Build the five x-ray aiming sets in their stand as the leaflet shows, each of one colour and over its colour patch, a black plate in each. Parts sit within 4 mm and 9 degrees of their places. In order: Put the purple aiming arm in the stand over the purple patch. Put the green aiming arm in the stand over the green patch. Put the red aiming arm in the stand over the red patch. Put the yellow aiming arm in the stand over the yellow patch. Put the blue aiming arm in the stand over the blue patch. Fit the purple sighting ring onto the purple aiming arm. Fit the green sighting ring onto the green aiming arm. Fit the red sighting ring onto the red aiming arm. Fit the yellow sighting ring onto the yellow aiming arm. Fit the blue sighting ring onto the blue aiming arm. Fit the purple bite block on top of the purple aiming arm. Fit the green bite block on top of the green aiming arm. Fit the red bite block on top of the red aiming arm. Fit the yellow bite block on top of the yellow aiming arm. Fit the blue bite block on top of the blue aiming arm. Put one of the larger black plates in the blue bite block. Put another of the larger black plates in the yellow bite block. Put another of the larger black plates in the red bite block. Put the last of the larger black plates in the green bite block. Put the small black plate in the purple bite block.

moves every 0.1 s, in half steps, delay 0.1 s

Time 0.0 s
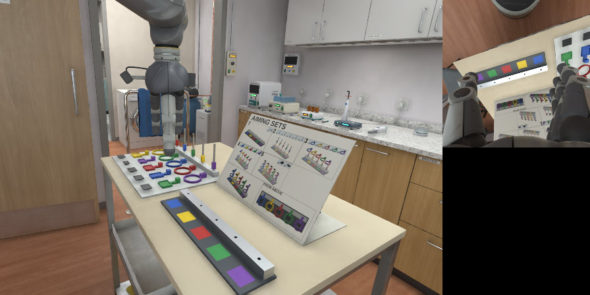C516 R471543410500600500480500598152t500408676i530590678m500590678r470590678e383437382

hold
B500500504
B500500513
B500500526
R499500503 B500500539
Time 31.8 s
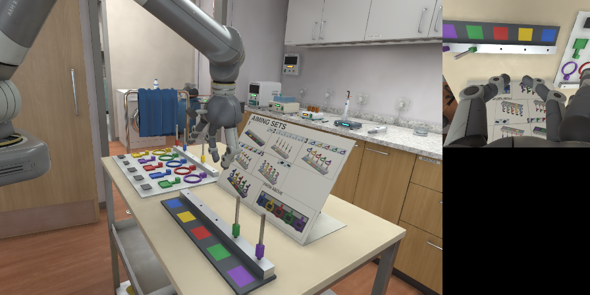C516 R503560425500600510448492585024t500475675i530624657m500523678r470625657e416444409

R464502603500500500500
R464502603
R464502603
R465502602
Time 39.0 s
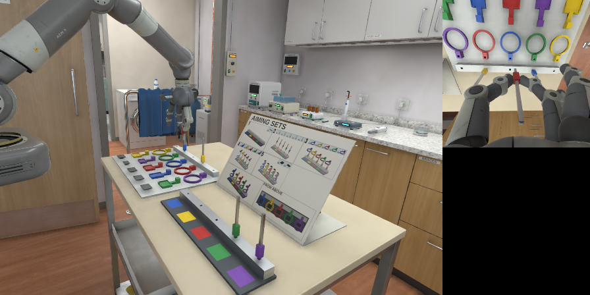C516 R465565535502600508446495584008t500484675i530595676m500514677r470602674e411455455

R533514399
R531512400
R531512400
R531514400
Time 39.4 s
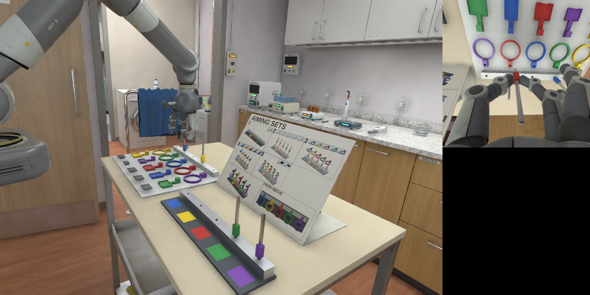C516 R472569510502600508446495584008t500484675i530595676m500514677r470602674e412449444

R531514400
R531512400
R532512402501502502500
R532514402
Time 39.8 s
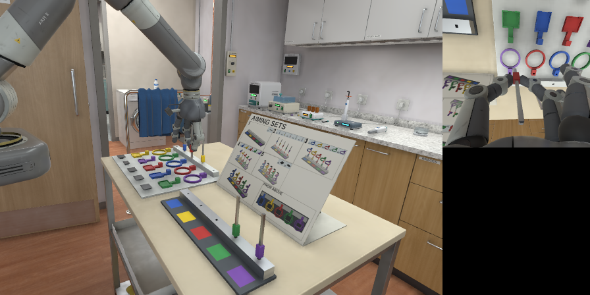C516 R479572488502600508446495584008t500484675i530595676m500514677r470602674e413446434

R533514399
R531512400
R531512400
R531514400
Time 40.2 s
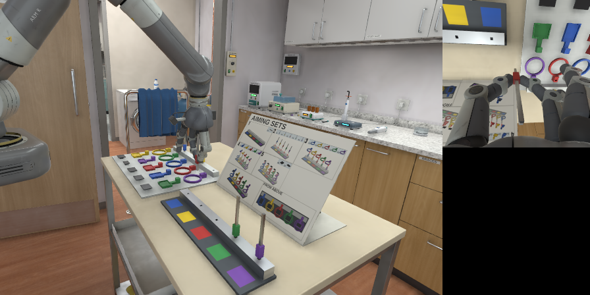C516 R486575466501600508447494584008t500484675i530595676m500514677r470602674e416445424

R531514400
R532514402
R532514402
R531512400
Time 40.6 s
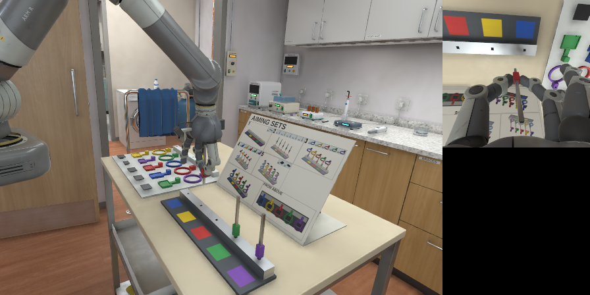C516 R493578444501600508447493584008t500484675i530595676m500514677r470602674e419447415

R530512401
R529512408
R527512416
R521508434
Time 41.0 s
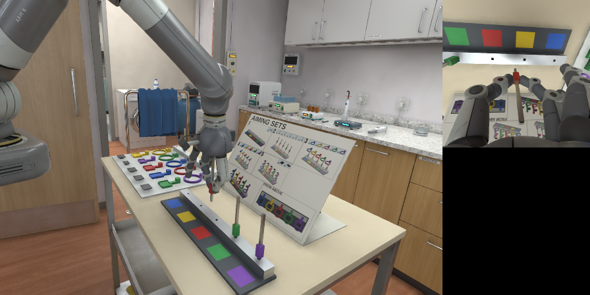C516 R499580424501600508447493584008t500484675i530595676m500514677r470602674e423449406

R515506451
R510504471
R506502483
hold
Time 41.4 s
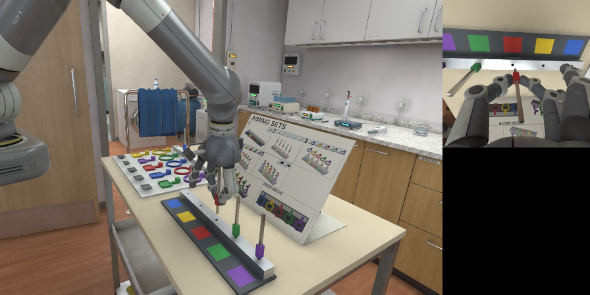C516 R504582411501600508447493584008t500484675i530595676m500514677r470602674e426452401

R499500498
hold
hold
hold
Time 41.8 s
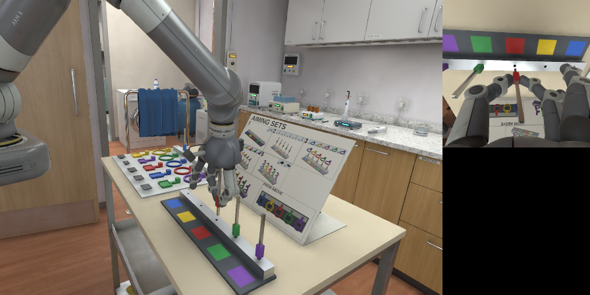C516 R504583410501600508447494584008t500484675i530595676m500514677r470602674e426452401

R497502499
R496506498
R495508496501500502500
R496508498
R499508498
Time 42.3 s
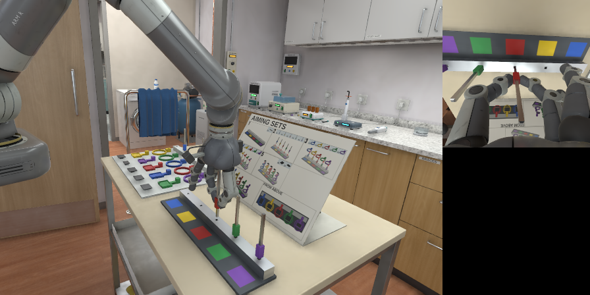C516 R503584409501600508447493584008t500484675i530595676m500514677r470602674e426452400

R500510500
R500510500
R500510500
R500510500
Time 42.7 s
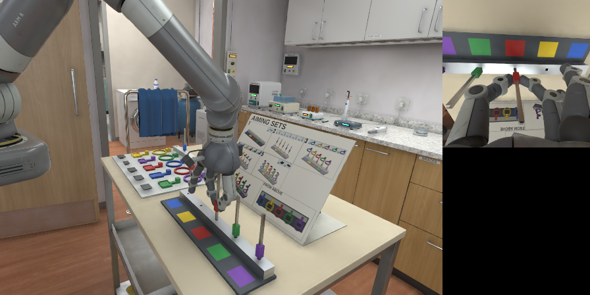C516 R503586409500600509447493584008t500484675i530595676m500514677r470602674e427453400

R500510500
R500510500e503504505
R500510500e503504505
R498508501e504502502
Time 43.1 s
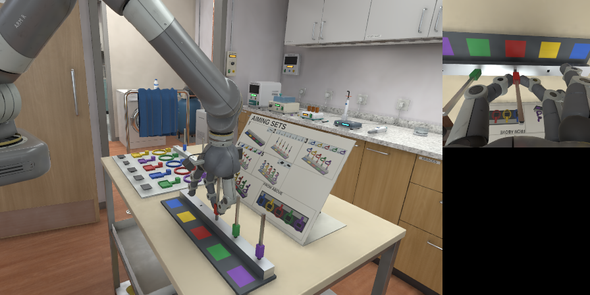C516 R503588409500600508447493584008t500484675i530595676m500514677r470602674e429454400

R500508500e504502500
R500510500e504504500
R500510500t500513495m500479491r500505497
Rt500504498m500492497r500502499
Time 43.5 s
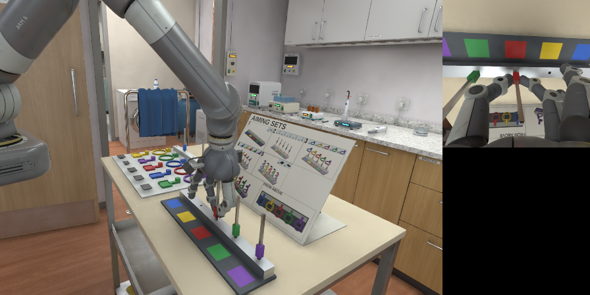C516 R503590409500600508447493584008t500484675i530595676m500514677r470602674e430455401

Rt500499500m500501500r500501500
Rt500498500m500502500r500499501
Rt500497500m500503500
Rt500496500m500503500
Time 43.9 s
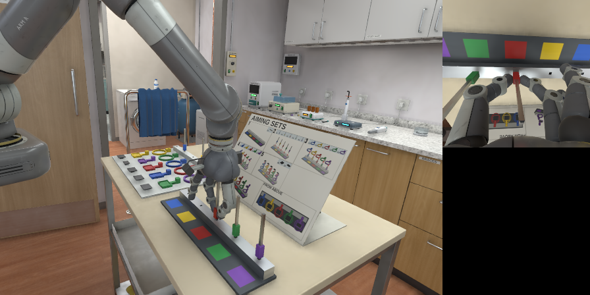C516 R503591409500600508447493584011t500482675i530595676m500516678r470603673e430456401

Ri500505497m500503500r500503498
Ri500512494r500510494
Rt500498500i500520489m500502500r500516489
Ri500520488r500512492
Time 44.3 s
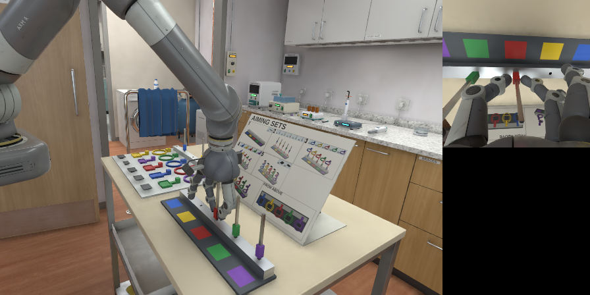C516 R503591409500600508447493584018t500478675i530599674m500520678r470603673e430456401

Ri500516489r500513489
Ri500510492m500501500r500510491
Ri500506494r500509492
R500498500t500499500i500503497r500509492
